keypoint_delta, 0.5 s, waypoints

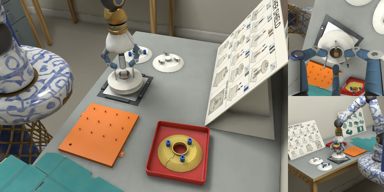R -99 541 695, 0 100 -1, 92 -1 -38, 46, tips 0 -31 132, 27 15 132, -27 16 132. Base. Camera 614, -4 69 72, 100 6 0

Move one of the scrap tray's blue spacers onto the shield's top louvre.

R503462495511499496489499504t500507500i493496500m507496500 B500500500
